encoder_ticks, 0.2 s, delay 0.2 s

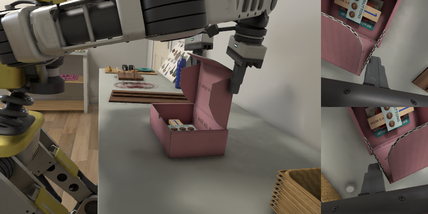R joints 106 36 -93 76 -71 92 48, 519 -172 975, -1 18 -98, 11 98 17, 0. L joints 110 25 -99 78 -67 86 65, 505 82 974, 0 -17 -99, -23 96 -17, 0. Torso joints 312. Base. Camera 215 -724 1098, 20 93 -30, 98 -18 8
3248,2457,990,2918,1238,3100,2593,0,3296,2336,924,2937,1288,3023,2791,0,312,0,0,2048

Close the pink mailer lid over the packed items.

3251,2465,995,2971,1242,3090,2636,0,3300,2333,928,2976,1288,3009,2831,0,311,0,0,2048
